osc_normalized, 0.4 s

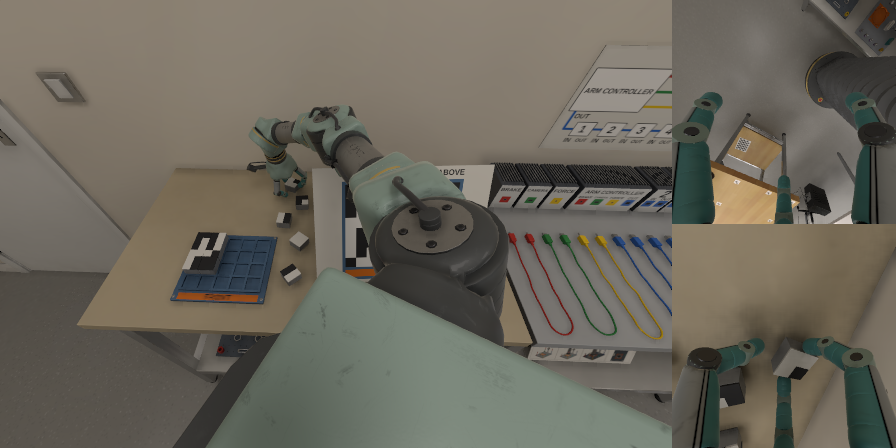R 531 -612 29, 1 -26 -97, 4 -97 26, 50, tips 0 -33 146, 28 16 146, -29 17 146. L 354 383 408, 0 0 -100, 0 -100 0, 142, tips 0 82 147, 71 -41 147, -71 -41 147. Base. Head -62 50. Camera 62 -68 670, 30 -56 -77, -88 -48 0

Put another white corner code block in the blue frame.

[0.001, -0.011, 0.007, 0.000, 0.000, 0.000, 0.42, 0.000, 0.012, 0.006, -0.014, -0.009, 0.008, 0.009, -0.010, 0.008, 0.000, 0.000, 0.000, 0.000, 0.000, 0.000, -1.00, 0.000, 0.000, 0.000, 0.000, 0.000, 0.000, 0.000, 0.000, 0.000, 0.000, 0.000, 0.000, 0.000, 0.000]
